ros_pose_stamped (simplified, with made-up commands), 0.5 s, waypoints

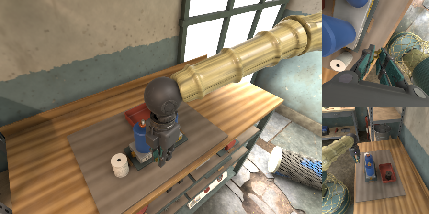R 538 152 121, -1 0 -100, -90 -44 1, 15. Camera 247 271 593, 71 -27 -65, -35 -94 1
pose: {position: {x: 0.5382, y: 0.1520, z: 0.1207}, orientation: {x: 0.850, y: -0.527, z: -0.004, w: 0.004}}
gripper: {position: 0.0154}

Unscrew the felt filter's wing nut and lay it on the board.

pose: {position: {x: 0.5315, y: 0.1499, z: 0.0341}, orientation: {x: 0.833, y: -0.553, z: -0.004, w: 0.004}}
gripper: {position: 0.0089}
